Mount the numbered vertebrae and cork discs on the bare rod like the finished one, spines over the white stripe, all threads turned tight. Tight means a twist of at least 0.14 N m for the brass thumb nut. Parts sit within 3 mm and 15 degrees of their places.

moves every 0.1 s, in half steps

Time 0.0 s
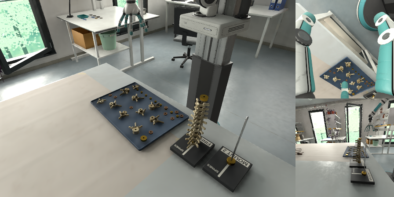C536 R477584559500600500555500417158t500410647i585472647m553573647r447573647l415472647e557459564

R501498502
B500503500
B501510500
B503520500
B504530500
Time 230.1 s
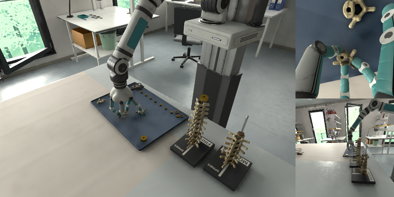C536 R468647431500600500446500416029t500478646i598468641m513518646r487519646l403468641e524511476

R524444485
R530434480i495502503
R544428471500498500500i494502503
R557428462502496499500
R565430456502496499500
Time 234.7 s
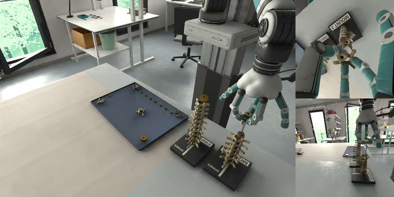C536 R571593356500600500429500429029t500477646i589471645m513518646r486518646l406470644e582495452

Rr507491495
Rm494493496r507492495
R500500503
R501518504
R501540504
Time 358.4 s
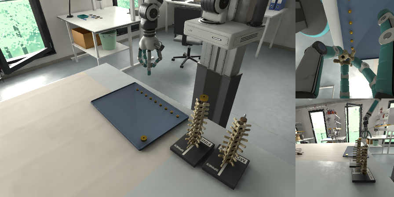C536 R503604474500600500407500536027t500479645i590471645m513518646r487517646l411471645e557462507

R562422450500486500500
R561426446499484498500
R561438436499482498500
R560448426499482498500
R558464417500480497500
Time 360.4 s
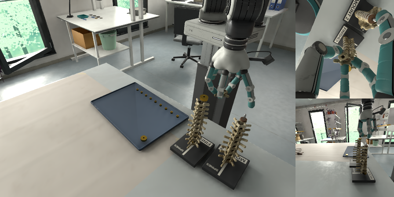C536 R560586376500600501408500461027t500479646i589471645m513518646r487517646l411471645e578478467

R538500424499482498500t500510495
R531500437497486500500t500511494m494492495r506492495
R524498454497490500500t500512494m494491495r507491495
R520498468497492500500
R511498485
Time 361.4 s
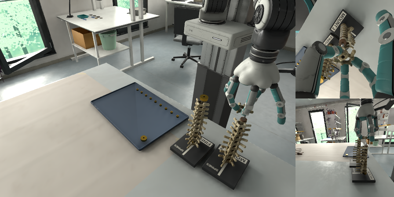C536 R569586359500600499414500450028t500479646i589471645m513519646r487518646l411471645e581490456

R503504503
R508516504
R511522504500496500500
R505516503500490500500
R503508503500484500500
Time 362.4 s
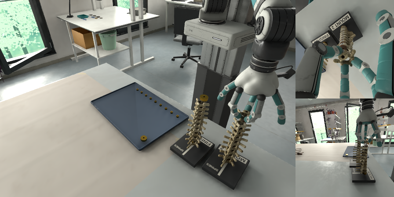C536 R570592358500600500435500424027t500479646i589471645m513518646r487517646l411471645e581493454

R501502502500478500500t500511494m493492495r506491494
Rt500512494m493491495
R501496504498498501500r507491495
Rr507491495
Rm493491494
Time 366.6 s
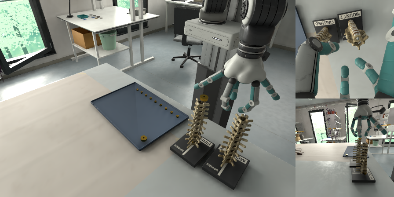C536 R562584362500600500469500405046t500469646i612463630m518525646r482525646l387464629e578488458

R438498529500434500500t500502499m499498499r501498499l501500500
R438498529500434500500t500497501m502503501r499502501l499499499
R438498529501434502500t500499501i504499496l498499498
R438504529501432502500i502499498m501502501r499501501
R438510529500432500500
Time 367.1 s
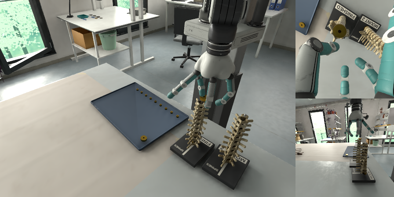C536 R543585369500600500537500407046t500469647i610465632m518525646r482525646l388463630e571486461

R438520529500434500500i502499497l499500499
R438530529500434500500i504499496l499500499
R438544529500434500500i504499496
R438554529498434501500i502499498
R439566530498432501500i502499498
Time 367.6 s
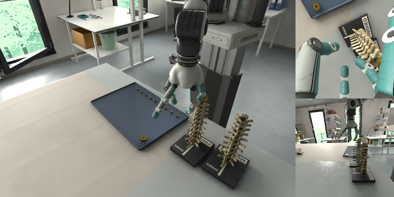C536 R525597376500600500585500447046t500469647i610465632m518525647r482525647l387463629e562489461

R438572529498432501500
R436574530501434502500i504499496
R438574529501434502500
R438574529498434501500
R438572529498434501500
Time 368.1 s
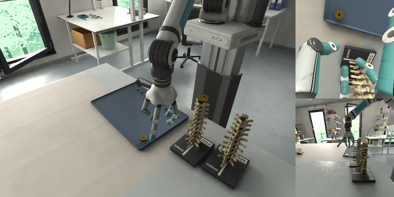C536 R508618384500600500600500507046t500469647i610465632m518525647r482525647l387463629e552499459

R441570529498436501500
R445566525500440500500
R453556522500448500500
R460546518498458501500
R470534515498468501500
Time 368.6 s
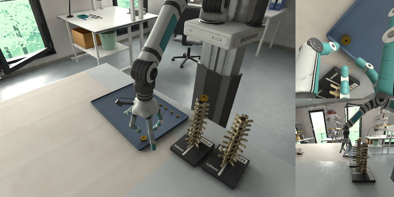C536 R496633388500600500587500550046t500469647i610465632m518525647r482525647l387463629e543512458

R479524512498476501500
R488510507498488501500
R497502505500496500500
hold
R503498503
hold
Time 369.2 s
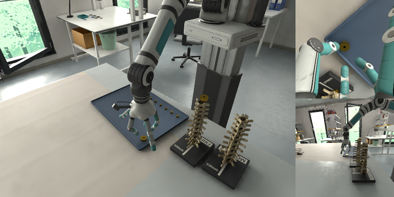C536 R493637390500600500580500560046t500469647i610465632m518525647r482525647l387463629e541515458

hold
R501518504t500502500i503499497m499499500r501498500
R501538504t500501500m500499500r501499500
R501546504t500506497i502499498m497496498r503496498l502501502
R501540502t500502500m499499500r501499500l499500500
R501530502t500501500
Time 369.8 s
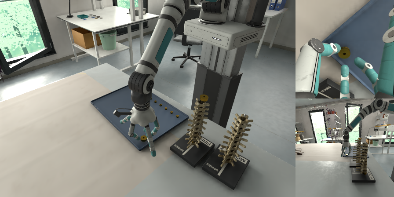C536 R493645390500600501580499560040t500473646i610464632m517523646r483523646l388464630e540522456

R501522502t500504499i501500499m498497499r503496499l502501502
Rt500500501i502499498m500500501r500500501l501500500
R501502504t500501500m500499500r501499500
Rt500504499i501500499m497496499r503497499l499500499
Rt500501500i502499498m499499500r501499500l496499497
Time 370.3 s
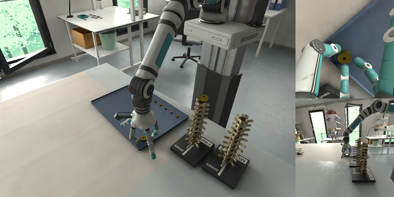C536 R493650390500600500580500560037t500475646i611464631m516522646r485521646l391465633e539524456

Rt500504500m498497500r502496500
Rt500502501i503499497m498498501r502497501
Rt500503501m498497501l498499498
Rt500504500m497496500r503496500
Rm497496500
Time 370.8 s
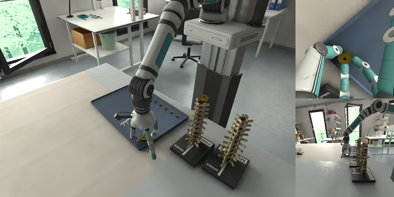C536 R493650390500600500580500560027t500479647i611464631m513518647r487517647l387463629e539524456

Rt500504498m498497498r503496498
Rt500509495i499500501m496494496r505493495l503501503
Rt500512493i495502504m494491494r507490494l506502506
Rt500511494i493502506m494492495r506492495l507502506
Rt500512494i493502506m494491495r506491495l507502506
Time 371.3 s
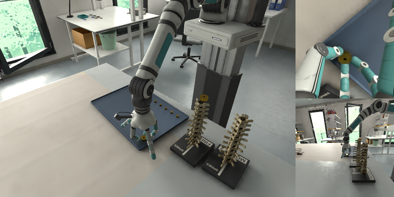C536 R493650390500600500580500560023t500481646i607465635m512516646r489516646l392465633e539524456

Rt500513493i494502505m493490494r507490494l506502505
Rl506502505
Ri497501502r507489494l505502504
R500492503
R501484502i499501501r507490494l502501501
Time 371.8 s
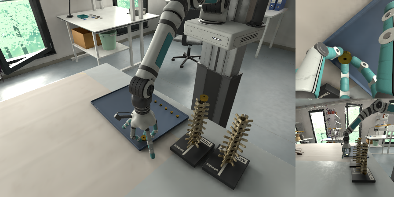C536 R493649390500600500580500560022t500481646i600467640m511516646r489515646l399467639e539524456

R510468499i498501502
R520454496i497501502m494490494
R528438492i499500500l503501502
R535426492500498500500l505501503
R542414488500494500500i499500501r505491495
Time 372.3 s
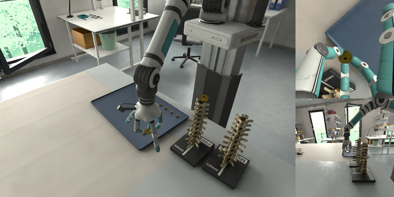C536 R497638388500600500580500560021t500481646i598468641m511516646r490514646l402468641e544512457

R548406486500490500500i496501502
R551402486500488500500
R551400486500488500500i501500499m495489494l502501501
R551400486502488499500
R551400486502486499500
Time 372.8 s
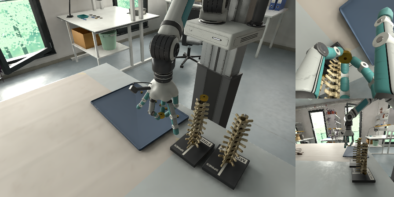C536 R512610383499600500573500568021t500481646i593470644m511516646r490514646l406470643e554495461

R551402486499486498500
R554402483499486498500r505492495l502501501
R563412481502484499500
R574426477502482499500
R588452471500480500500
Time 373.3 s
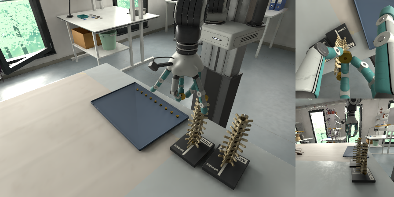C536 R528586377500600500562500578021t500481646i595469643m512516646r490514646l408470644e564484465

R598476467500478500500
R604494468500478500500
R604502468500478500500
R601504467499478498500
R595504470499480498500
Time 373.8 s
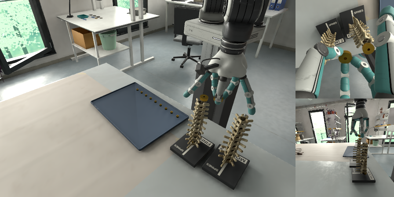C536 R556584368499600500545500590021t500481646i595469643m512516646r490514645l409471644e576484461

R583502474499484498500
R570502480500486500500
R552502487500488500500
R536500490499492498500
R520498496
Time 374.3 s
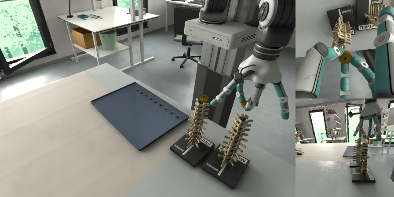C536 R572586362499600500534500594021t500481646i595469643m512516646r490514645l409471644e582487458

Rm496489494r504491495l501500500
hold
hold
R500496503l502500500
hold
R498502501
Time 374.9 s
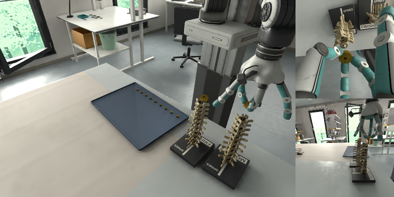C536 R573586361500600500533500594021t500481646i595469643m512516646r490514645l411471645e583487457

R497506500
R497508500
R497506500
R497506500
R499506498
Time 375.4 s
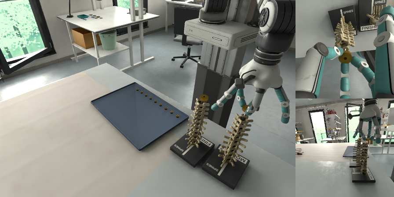C536 R572588360500600500533500594021t500481646i595469643m512516646r490514645l412471645e582489456

R499506498
R498506501
R500506503
R501506504
R501504504
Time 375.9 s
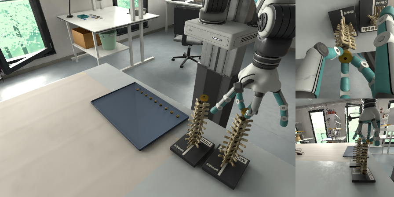C536 R572591360500600500533500594021t500481646i595469643m512516646r490514645l412471645e582491455

R501504504
R501502504
R501498504
hold
Rt501514492m495488494
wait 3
R500498503500520500500
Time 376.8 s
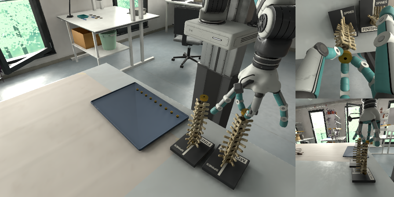C536 R572591360500600500535500594021t500481646i595469643m512516646r490514645l412471645e582491455

R500498503500546500500t501516491m494487493r505490495
R500498503500572500500t501516491r505489494
R500498503500592500500t501516491
R500498503500600500500t501516491
R500498503500602500500
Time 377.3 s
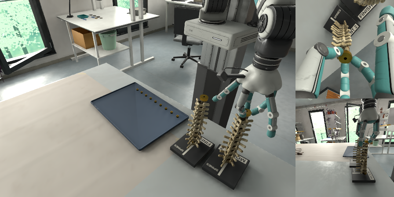C536 R572591359500600500586500552021t500481646i595469643m512516646r490514646l412471645e582491455

R498498504500604500500
R498498504500604500500
R498498504500602500500
R498498504500602500500
R498498504500602500500t501516491r504489494
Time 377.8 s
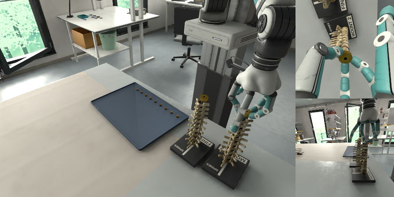C536 R572591359500600500591500459021t500482646i595469643m512516646r490514646l412471645e582491454

R498498504500602500500t501515491
R500498506500604500500t501515491
R500498506500604500500t501515492
R500498506500602500500t501515491
R500498506498602501500t501516491
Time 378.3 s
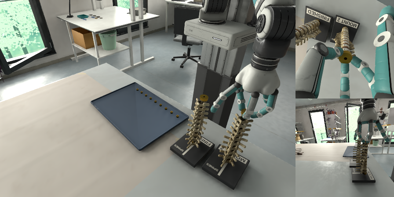C536 R571591359500600501518500402021t500482645i595469643m512516646r490514646l412471645e581491455

R500498506498602501500t501516491
R500498506500602500500t501516491m493487493
R500498506500604500500t502516491
R501498504500604500500t502516491
R502498506500602500500t502516491r503490495
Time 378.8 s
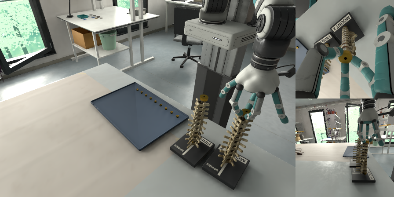C536 R571591360500600501423500436021t500482646i595469643m513516646r490514645l412471645e582491455

R501498504500602500500t502516491
R501498504498602501500t502516491
R501498504498604501500t502516491
R501498504500604500500t502516491
R501498504500602500500t502515491
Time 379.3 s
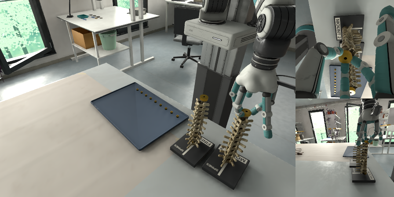C536 R572591360500600500404500527021t500481646i595469643m512515646r490514645l412471645e582491455

R501498504500602500500t502515491r503490495
R503498503498602501500t502516491m493488493
R503498503498604501500t502516491
R503498503500600500500t502516491
R501498504500586500500t502516491
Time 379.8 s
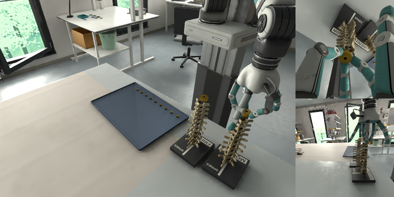C536 R572591360500600500465500594021t500481646i595469643m512515646r490514645l412471645e582491455

R501498504500566500500t502516491
R501498504500536500500t502516491
R501498504500512500500t502516491r503491496
Rt502516491
Rt502516491
Rt501512494i504499498m495490495r502493497
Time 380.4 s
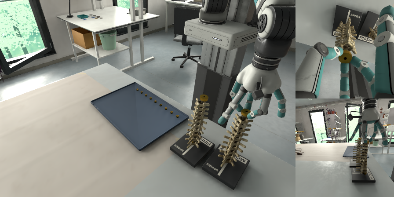C536 R572591360500600500488500599021t500481646i595469643m512516646r490514646l412471645e582491455

R498498504500498500500t500504498i501500499m498497498r501498499
R497496503500496500500t500499500i499500500m500501500r500501500
R497496503500492500500i499500501r500501500
R497498503500486500500i497501502m501500500r500501500
R500498503500470500500t500500499m501500500r500501500
